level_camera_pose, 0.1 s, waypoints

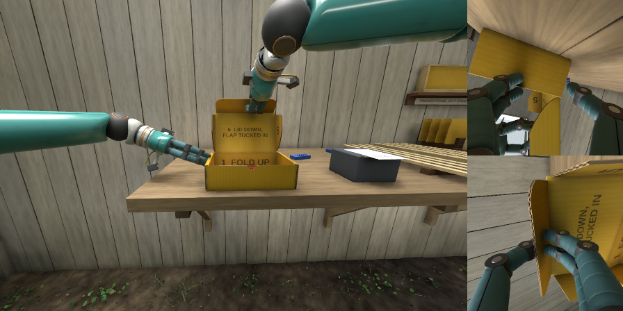R 55 -37 491, -10 41 91, 1 91 -41, 0, tips 0 -12 145, 12 5 146, -12 4 145. L -90 115 442, 91 39 10, -21 24 95, 60, tips 0 39 146, 12 -38 146, -12 -39 147. Base. Head 3 14. Camera 172, 0 24 97, 100 0 0
R514491373490541591501591459000t500500500i500500500m500500500 L478529360591539510479524595060t500500500i500500500m500500500 B500500500 E500500

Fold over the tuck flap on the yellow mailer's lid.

R514497374489512599500599488001t500514494i500492497m500496498 L477533360590543511479522595058t500501500i500499500m500507500 E502500
